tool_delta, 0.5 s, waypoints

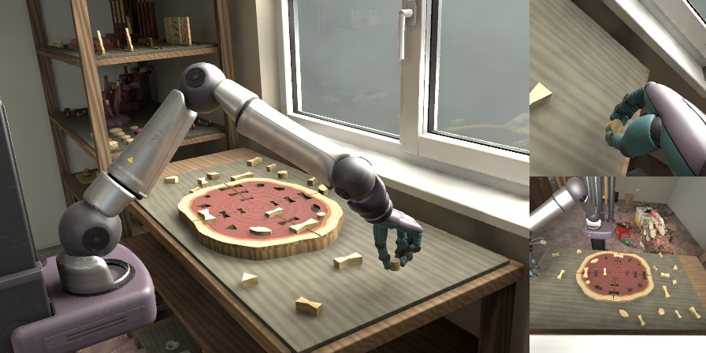R 228 513 957, 0 100 0, 86 0 52, 15, tips 16 34 125, 21 63 125, 5 63 125, -10 40 66, -21 39 59. Base. Camera 582, -2 31 95, 100 6 0

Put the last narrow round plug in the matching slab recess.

R692467474500501443486t501517494i499490497m500494497r500500500l500500501 B500500500
